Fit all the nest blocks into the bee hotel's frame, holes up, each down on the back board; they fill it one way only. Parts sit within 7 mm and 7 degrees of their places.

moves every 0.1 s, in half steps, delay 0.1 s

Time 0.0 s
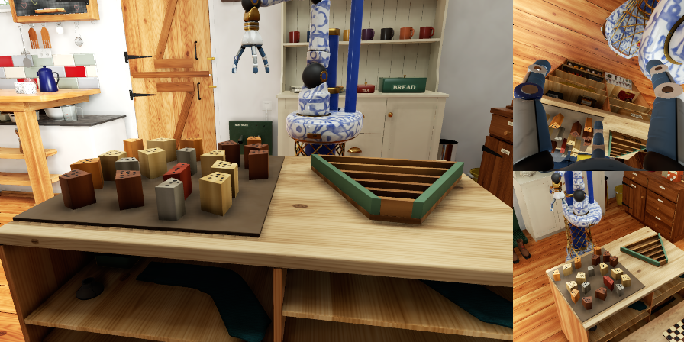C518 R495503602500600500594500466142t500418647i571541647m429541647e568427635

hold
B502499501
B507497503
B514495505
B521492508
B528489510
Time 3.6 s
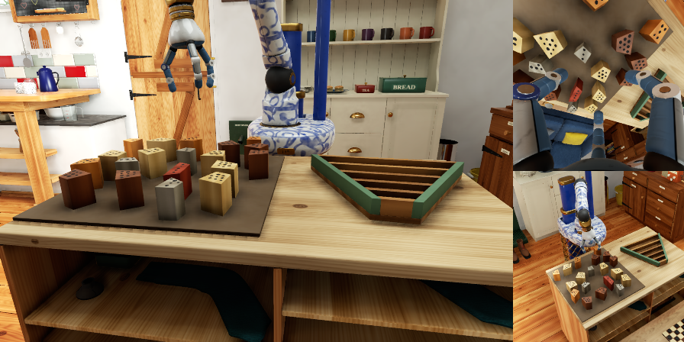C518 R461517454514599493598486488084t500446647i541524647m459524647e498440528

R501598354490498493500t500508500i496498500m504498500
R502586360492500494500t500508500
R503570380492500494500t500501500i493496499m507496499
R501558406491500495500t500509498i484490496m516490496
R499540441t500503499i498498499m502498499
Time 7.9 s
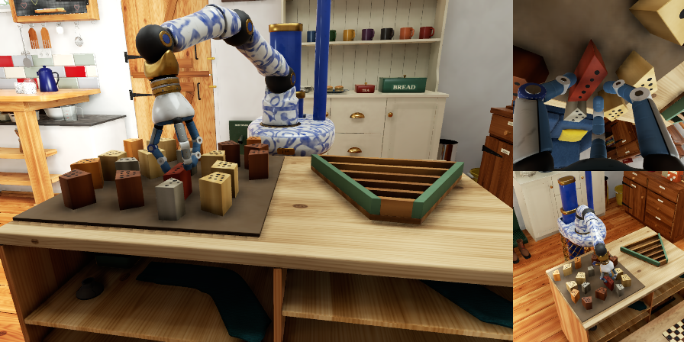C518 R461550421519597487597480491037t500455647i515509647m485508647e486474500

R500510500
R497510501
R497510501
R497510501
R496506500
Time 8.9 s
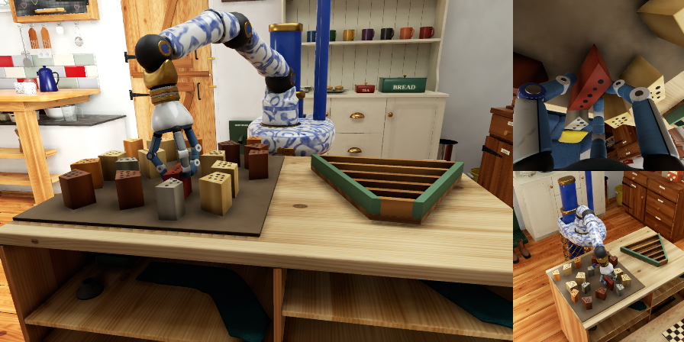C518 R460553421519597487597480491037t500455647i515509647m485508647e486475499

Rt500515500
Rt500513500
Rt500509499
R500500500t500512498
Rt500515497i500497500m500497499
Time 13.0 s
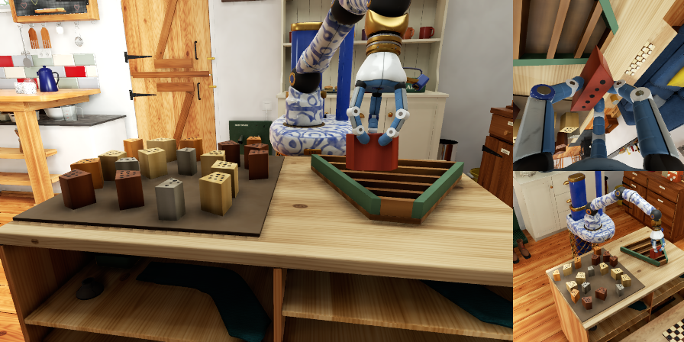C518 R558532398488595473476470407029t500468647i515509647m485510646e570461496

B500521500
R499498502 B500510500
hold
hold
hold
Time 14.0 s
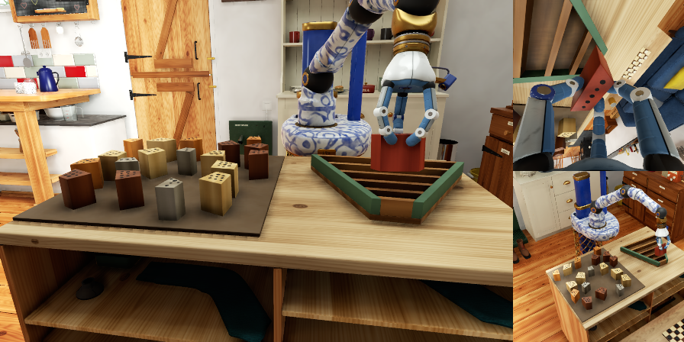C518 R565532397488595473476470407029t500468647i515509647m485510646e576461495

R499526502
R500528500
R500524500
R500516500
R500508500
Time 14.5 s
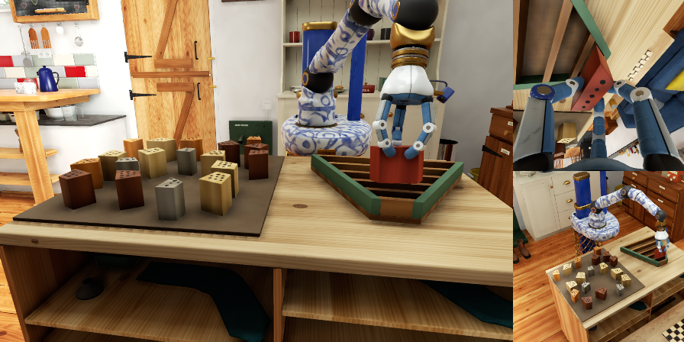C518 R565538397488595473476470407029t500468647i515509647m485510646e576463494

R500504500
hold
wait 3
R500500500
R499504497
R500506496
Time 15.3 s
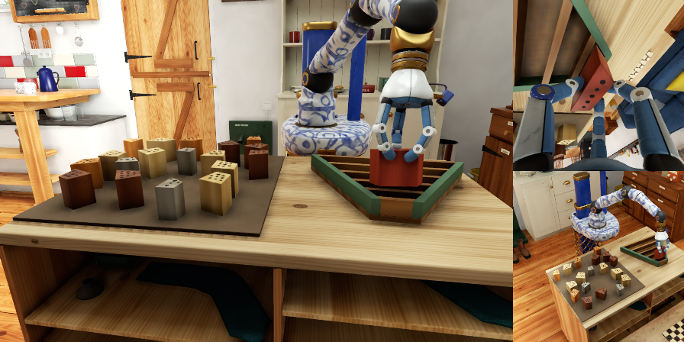C518 R565539397488595473476470407029t500468647i515509647m485510646e576463494

R501508494498502499500
R500508496
R499506497
R498506499
R499508502
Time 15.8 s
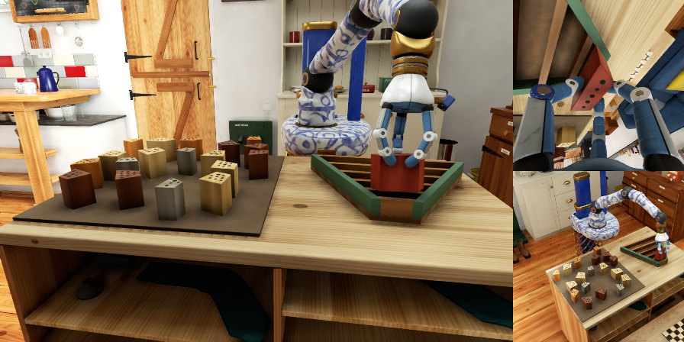C518 R565542396488595472476470408029t500468647i515509647m485510646e576465493

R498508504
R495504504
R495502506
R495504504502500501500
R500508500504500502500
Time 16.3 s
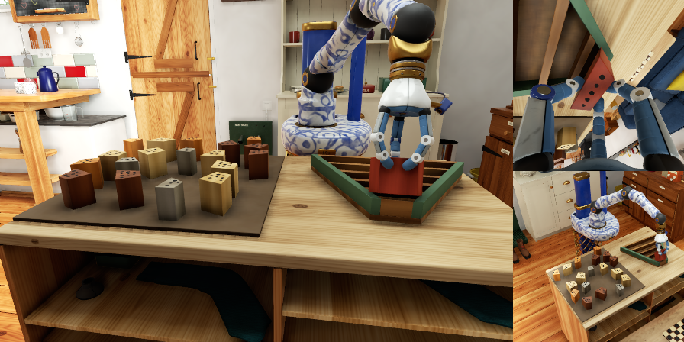C518 R565543397488595472476470408029t500468647i516509647m485509647e576464493

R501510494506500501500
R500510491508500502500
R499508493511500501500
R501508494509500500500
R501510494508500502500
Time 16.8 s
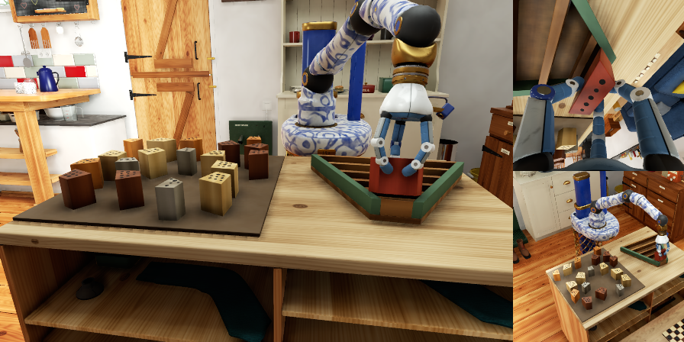C518 R565546395487597480476477406029t500468647i516509647m485509647e575471488

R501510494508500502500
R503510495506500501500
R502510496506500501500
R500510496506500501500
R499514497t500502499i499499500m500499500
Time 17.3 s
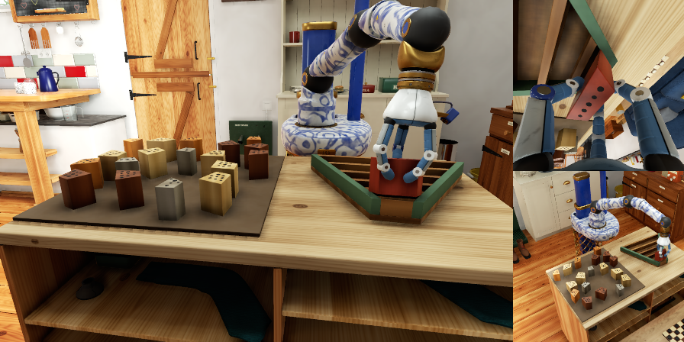C518 R565548394485598486476482405029t500468647i516509647m485509646e573480484

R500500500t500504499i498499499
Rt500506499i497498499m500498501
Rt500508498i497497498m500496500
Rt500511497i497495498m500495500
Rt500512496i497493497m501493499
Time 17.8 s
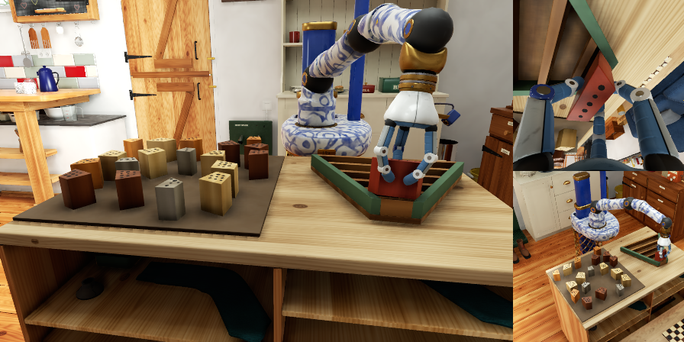C518 R565548394485598487476483404030t500468647i515510647m485510647e573480484

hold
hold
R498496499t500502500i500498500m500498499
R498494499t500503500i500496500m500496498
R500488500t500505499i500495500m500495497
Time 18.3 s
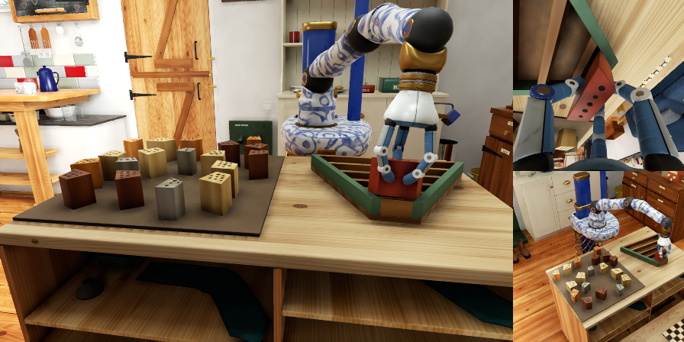C518 R565548394485598487476483404030t500467648i515510647m485510647e573480484

R500484500t500508498i500493499m501494496
R492474507501500498500t500511496m501493496
R478462516t500514495i499493498m501493498
R451458533505500496500
R423464553510502494500
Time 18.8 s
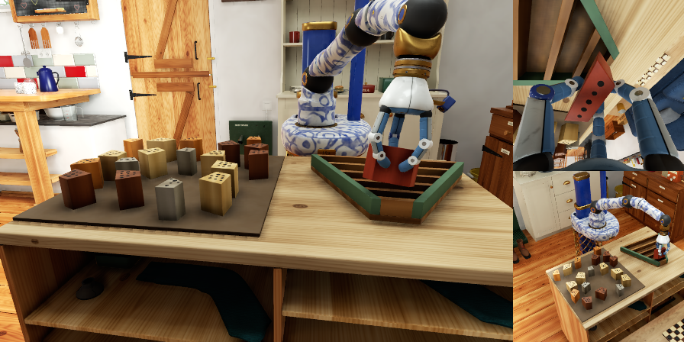C518 R560540398487598488476485404029t500467647i515509647m485509645e571473487

R398480571513502493500t500503499i499500499m500499502
R384494582514502491500t500505499i499499499m500498503
R387522579514502491500t500507498i499498498m502497502
R402558569514500491500t500510498i499496498m502496501
R429570551512500495500t500512497i500494498m503494499
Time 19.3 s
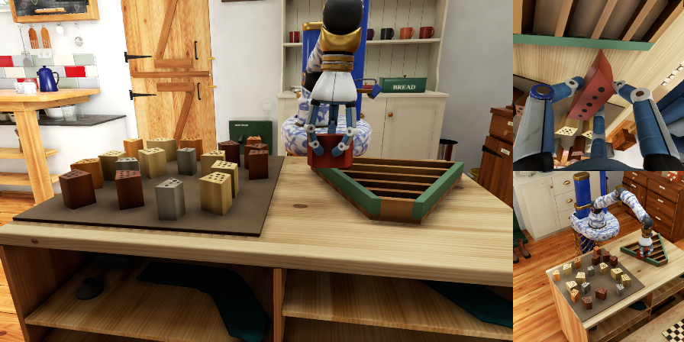C518 R532544418495600499474498403030t500468647i515511646m485510649e558460494

R455560531t500513496i500492498m503493496
R478544516503502499500
R495530506
R499520502t500502499i499498500m499498498
R500510500t500503499i498497501m499496498
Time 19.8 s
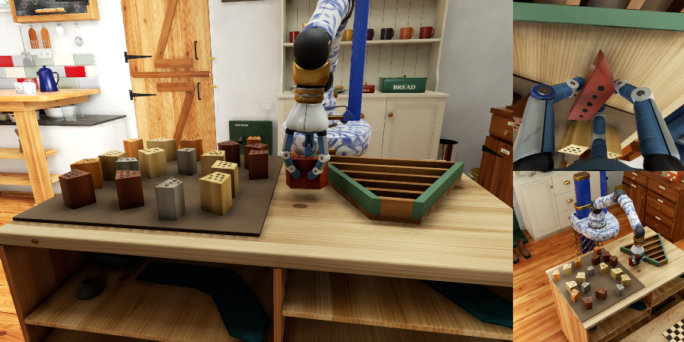C518 R526556422497600502473501404029t500468647i516510646m486511647e555462492

R500506500t500505498i498496501m498494498
Rt500508497i497495500m498493498
Rt500510496i497494498m499492498
Rt500513496i498493498m501493499
hold
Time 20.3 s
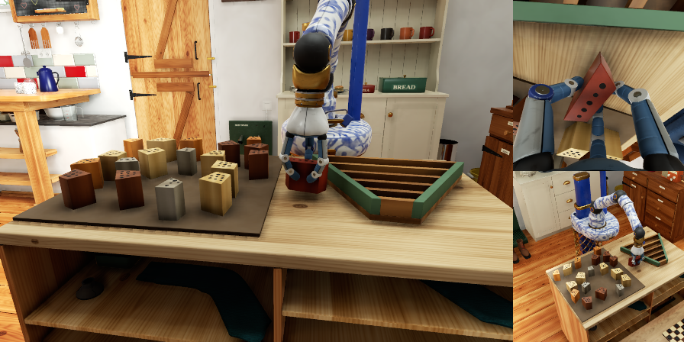C518 R526556422496600502473501404029t500467647i513510647m483508646e555462492

hold
hold
R500500500499496497500
R499504497498490490500
R498506499498490490500
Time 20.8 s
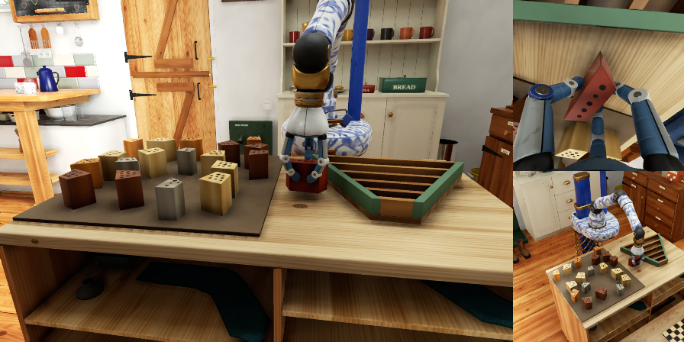C518 R526557422499600501476501403029t500467647i513510648m483508647e553462491

R500506500
R502504501
R500506500
R500506500
R500504500
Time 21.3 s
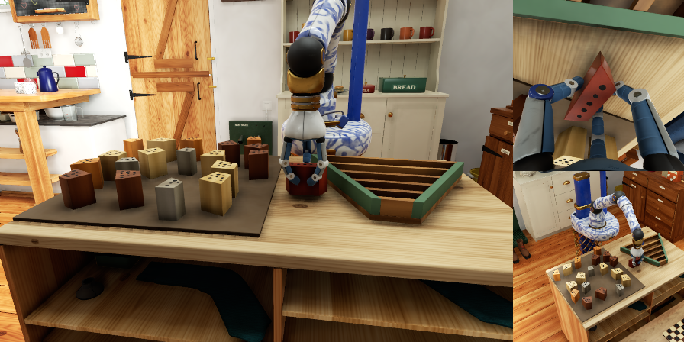C518 R526559422501600501479501402029t500467647i513510648m483508647e552463491

R500504500
R500504500
R500504500
R500504500
R500504500
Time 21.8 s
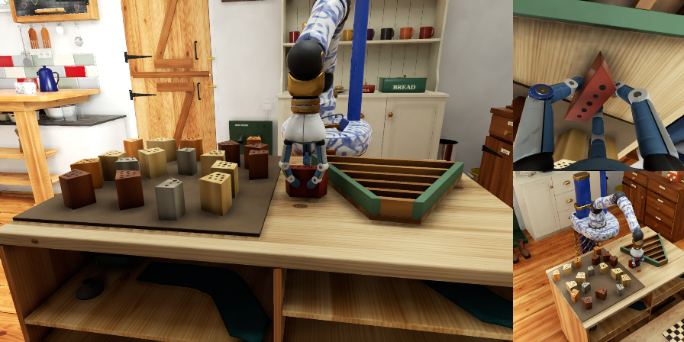C518 R526560422501600501479501402029t500467647i513510648m483508647e552464491

hold
hold
R500498500
hold
hold
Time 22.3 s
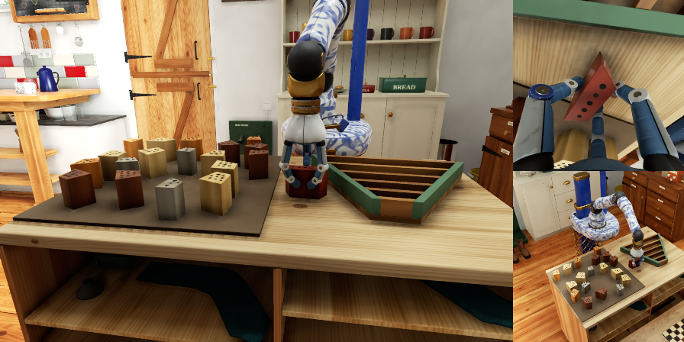C518 R526560422501600501479501402029t500467647i514510648m483508647e552464491

R500500500
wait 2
Rt500484500i503498498m503501500
Rt500480500i505498498m505501500
Rt500480499i507498498m506502499
Rt500491499i502500500m502501500
Rt500503500i499501501m499500500
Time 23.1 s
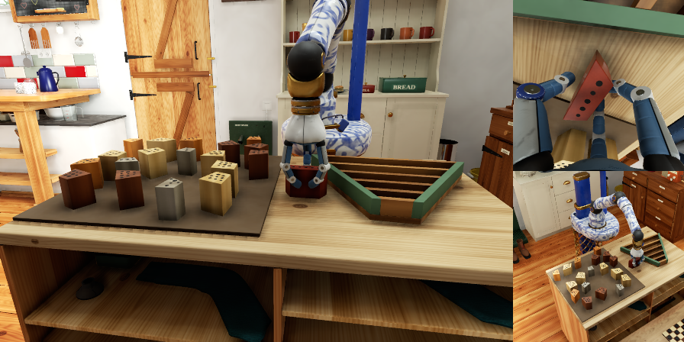C518 R526560422501600501479501402043t500447646i519507646m488510646e552464491

Rt500508500i497501501m497499500
hold
Rt500504500i498500500
hold
hold
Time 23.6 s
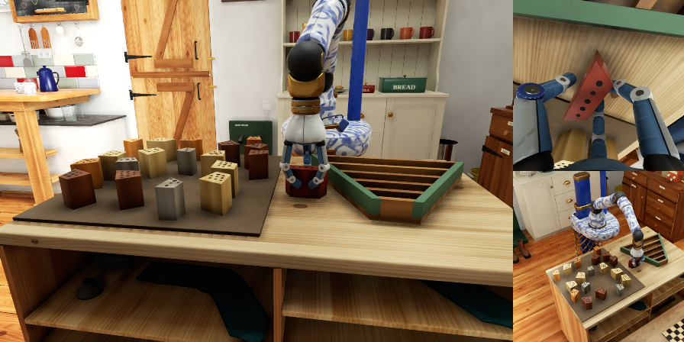C518 R526560422501600501479501402037t500455646i515508646m485509646e552464491

hold
R498498499
R499494497498500499500
R500488500491500495500
R498482504483500494500
R499478506479500494500
R500478504480502494500
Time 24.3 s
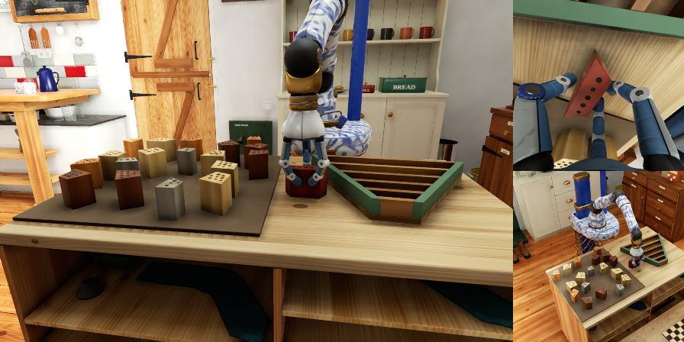C518 R526557422505600492479493403037t500455646i515508646m485509646e550458495

R502486505489502495500
R500496504495500497500
hold
R501500503
hold
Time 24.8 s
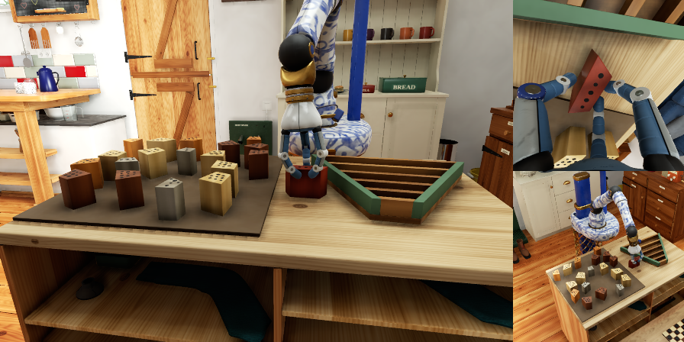C518 R526555423507598484478486404037t500455646i515509646m485509646e549454498

hold
Rt500510500
Rt500514500
Rt500513500
hold
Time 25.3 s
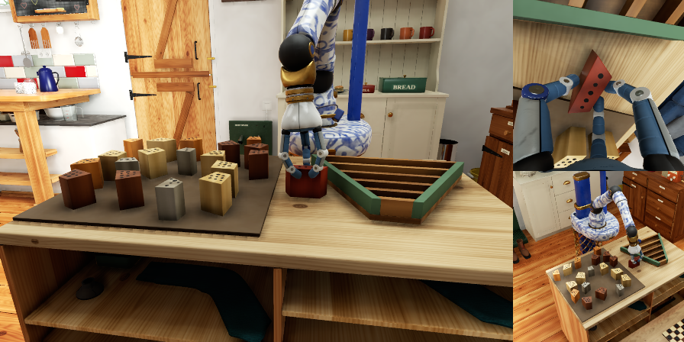C518 R526555423507599484478486403031t500464647i515509647m485509646e549454498

Rt500510499m499499500
Rt500513498i499497500m499497500
Rt500515497i499496499m499495500
Rt500516496i499493499m500493500
Rt500515494i499490498m500490499
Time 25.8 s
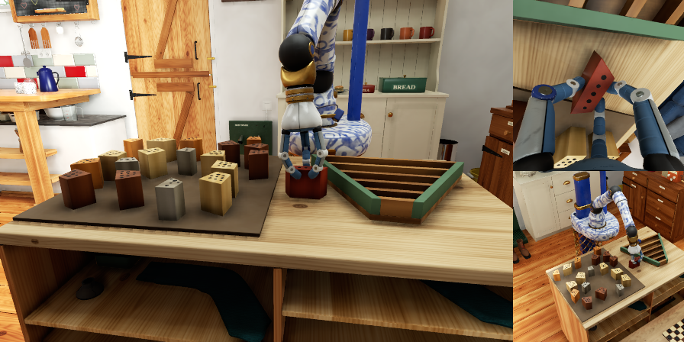C518 R526555423507599484478486403030t500470648i515512647m484511648e549454498

Rt500515493i500487497m501487498
hold
hold
R504478497
R511452492
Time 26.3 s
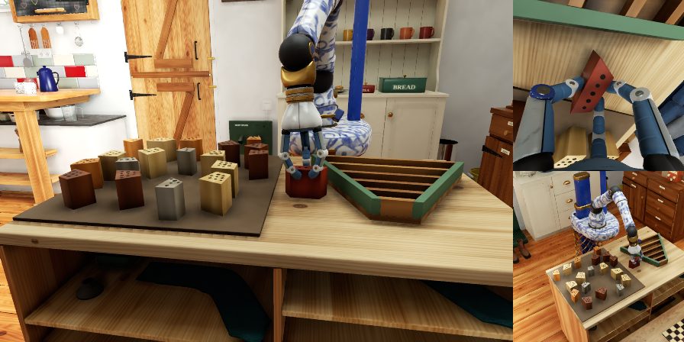C518 R526554422507599484478486403029t500468647i515509647m485509648e549454499

R532422478496500498500
R556404461492500498500
R587416444490502497500
R610444431487502495500
R616472423485502494500
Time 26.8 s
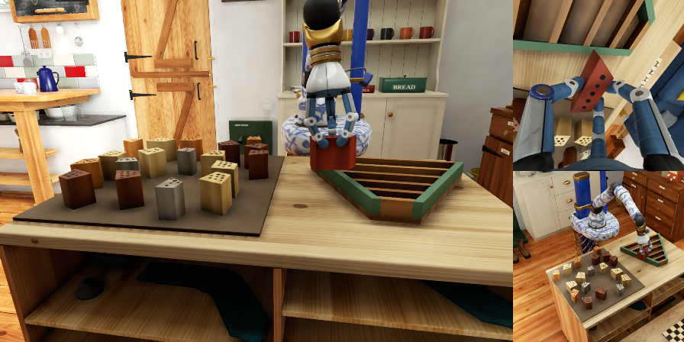C518 R545533410509597477476480405029t500468647i515509647m485509648e557451501

R609494428487502495500
R585514445488502496500
R559526463490502497500
R530526482
R510524494
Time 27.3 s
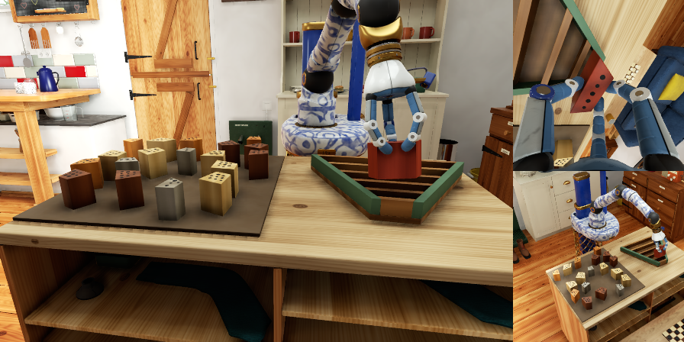C518 R565537397511594469474472407029t500468647i515509647m485509648e564458495

R501516498
R500510500
R499506502
hold
hold
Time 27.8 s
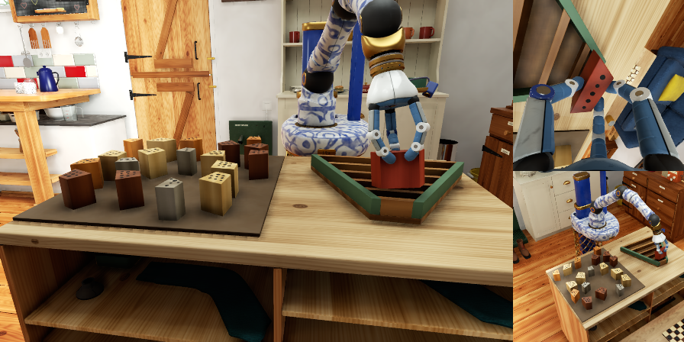C518 R565539397511594468474472408029t500468647i515509647m485509648e564459495

hold
R498502499499500502500
R497506496497502505500
R499506497499504506500
R500506500
R500506500
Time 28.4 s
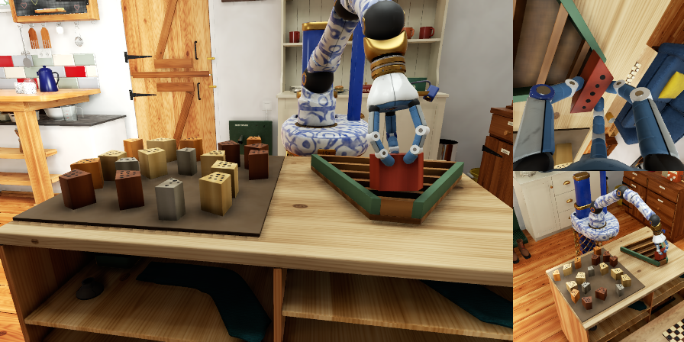C518 R565541396507594468473471408029t500468647i515509647m485509648e566459495

R498508499
R500506500
R499504502
R498502504
R495502506
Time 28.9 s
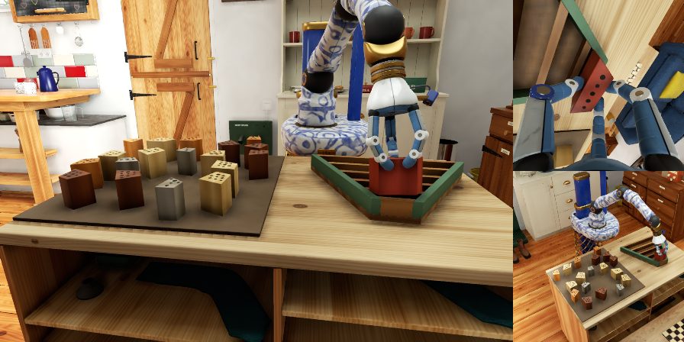C518 R564543396507594467473470408029t500468647i515509647m485509648e566459494

R495504506
R497506501504500500500
R500506496508500502500
R501508494510500503500
R501510494510500503500
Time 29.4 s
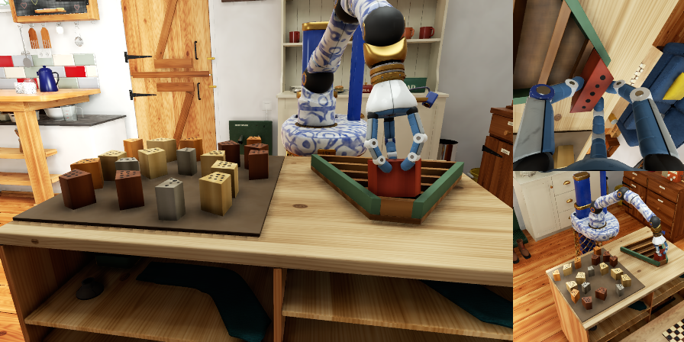C518 R564544396507596473474475407029t500468647i515509647m485509648e566462492

R499510493508500502500
R499510493508500502500
R501510494508500502500
R501510494508500502500
R501510494508500502500
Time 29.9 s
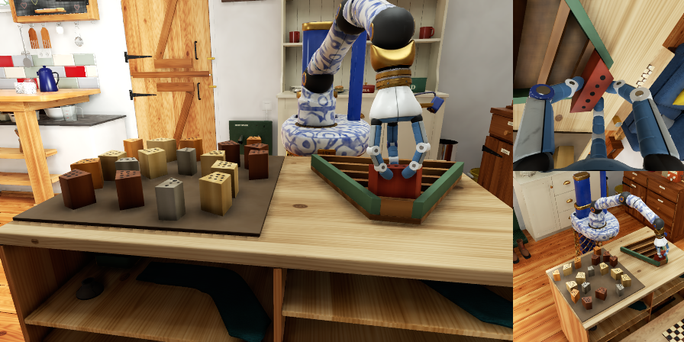C518 R564547395505598480474482405029t500468647i515509647m485509648e566470487

R500510496506500501500
R500510496504500500500
R499510497502500501500
R498510499
R500510500
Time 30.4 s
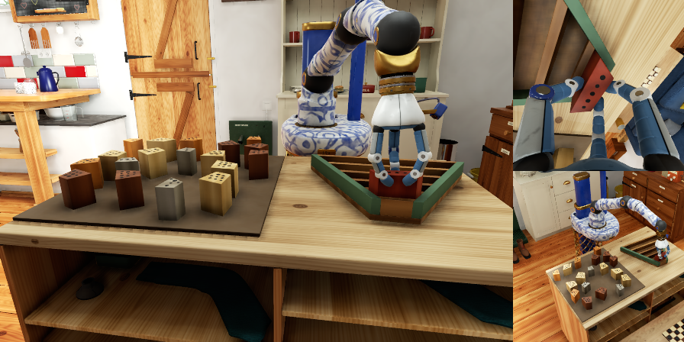C518 R565550394504599484474485405029t500468647i515509647m485509648e565475485

R498510499
R498508499
hold
R497502501
hold
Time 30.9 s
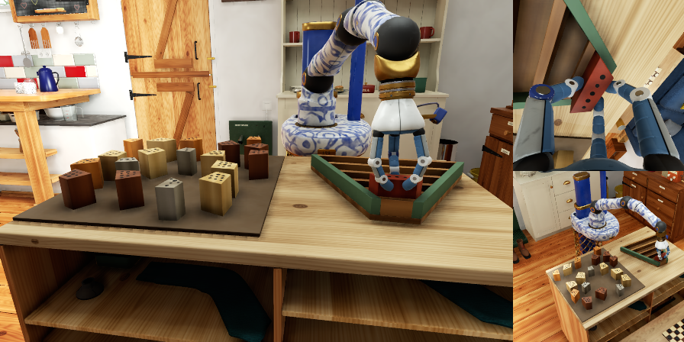C518 R565552394504599484474485405029t500467647i515509647m485509648e565476484

hold
Rt500494500i506503500m494503500
Rt500489500i508505499m492505499
Rt500486499i507504498
Ri508505499m492505499
Rt500501500i506503501m494503500
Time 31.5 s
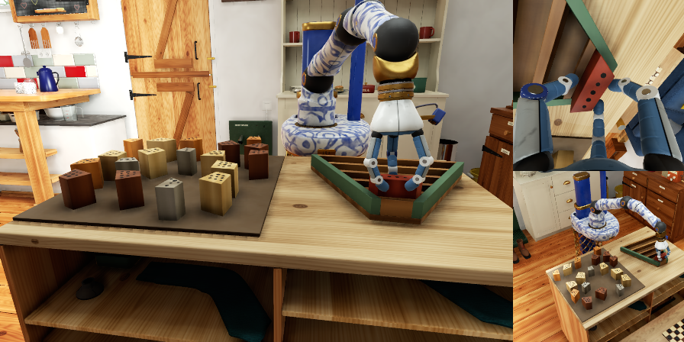C518 R564552394504599484474485405049t500454646i523513645m478513647e565476484

Rt500505500i504502501m496502500
Rt500506500
Rt500503500
hold
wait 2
R500478500
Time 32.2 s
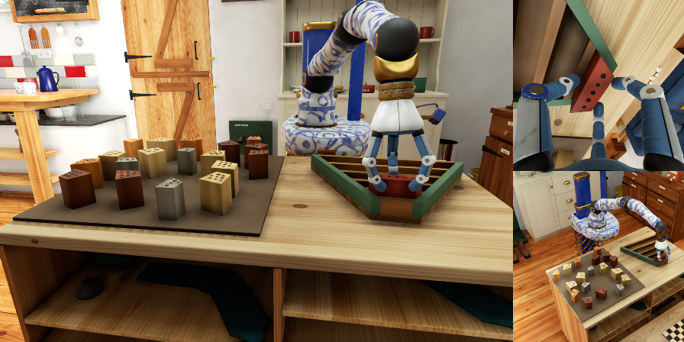C518 R564552394504599484474485405051t500460646i526515646m474515647e565476484

R498458499
R484448501498506499500
R464454504496514498500
R430472505494528495500
R399490504490540493500
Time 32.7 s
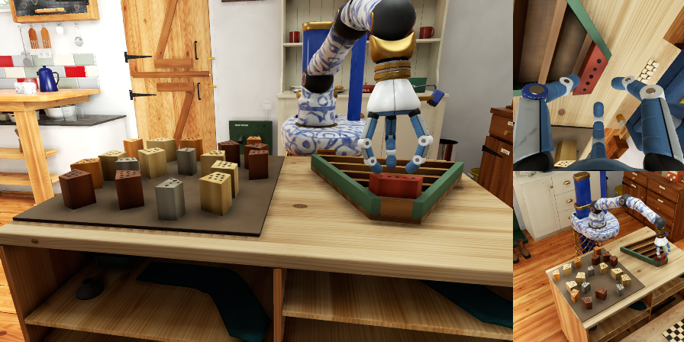C518 R559541394504598481466483407051t500460646i527515646m474515647e562470487

R373500507488548489500e461468518
R360500509484554487500
R355500511483556485500
R353500510484556483500
R353498510483556480500
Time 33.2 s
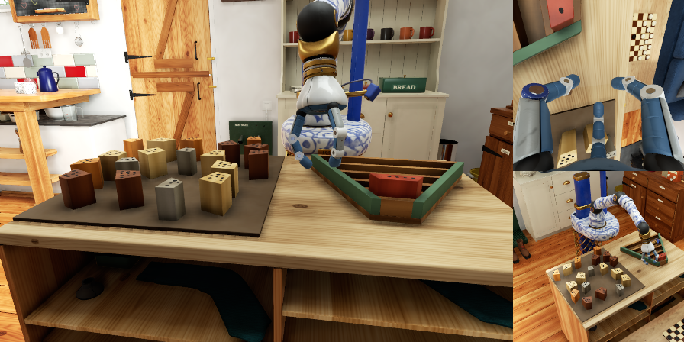C518 R523541396503594467425480437051t500460646i527515646m474515647e548463491

R356500509481554479500
R353500510482552477500
R354500508483552476500
R356500509482552473500
R358500510482550473500
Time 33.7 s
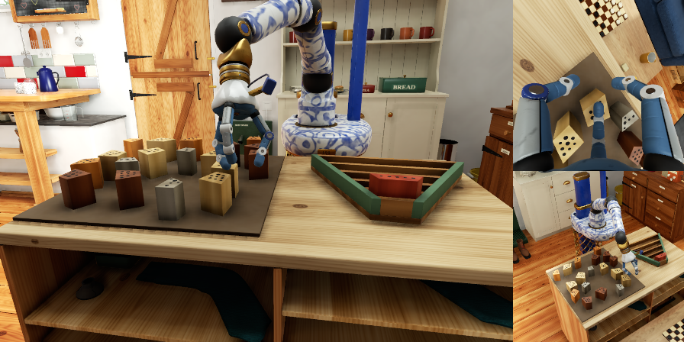C518 R483541398502587451401494484051t500460646i527515646m474515647e526469493

R369502509482544473500
R390506509485536477500
R424514504489524486500
R457518500493514492500
R480516499496508495500
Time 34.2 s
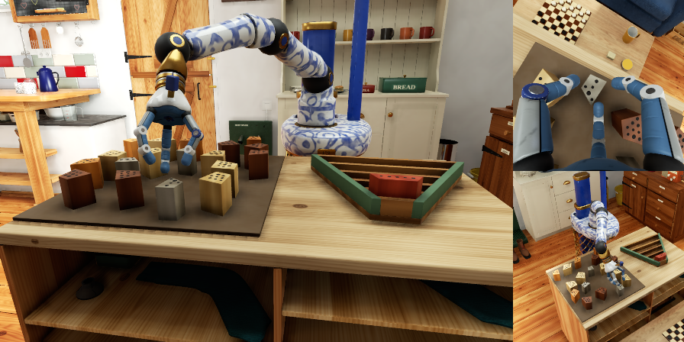C518 R455543400501581441402514517051t500460646i527515646m474515647e509483496

R496508500
R500504500
R500502500
R500502500
hold
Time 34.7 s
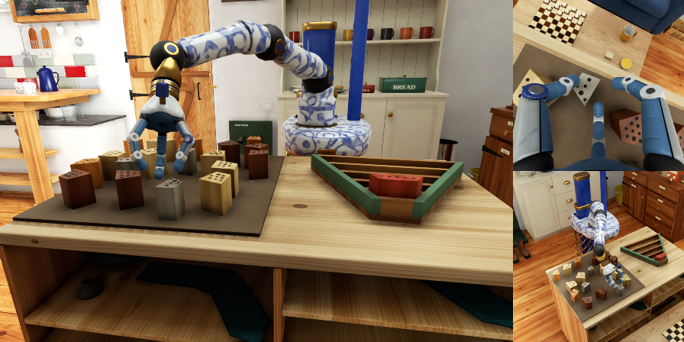C518 R453545400501580440403516519051t500460646i527515646m474515647e509484496

hold
hold
Rt500485500i493496502m507496502
hold
Rt500488500i493496502m507496502
Ri490495500m510494499
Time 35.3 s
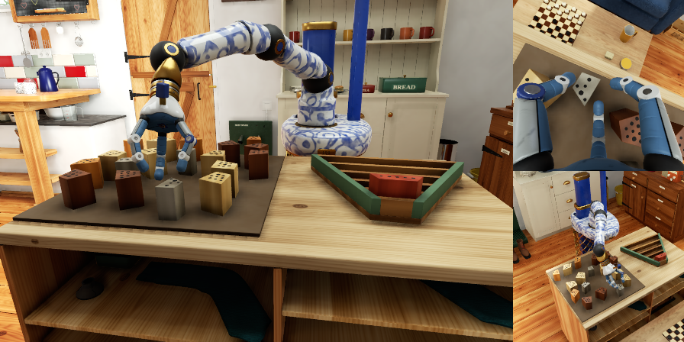C518 R453545400501580440403516519052t500448647i522512648m479513649e509484496

Ri489494498m511494498
hold
hold
Rm502499499
hold
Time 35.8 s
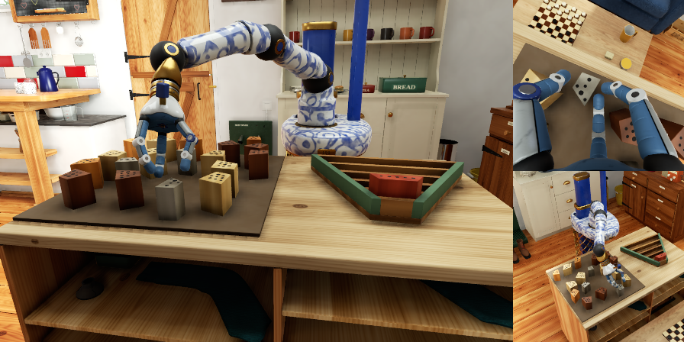C518 R453545400501580440403516519035t500446647i510506647m490506647e509484496

hold
R499502502
R499506502
R501510503
R501512503
R500510500
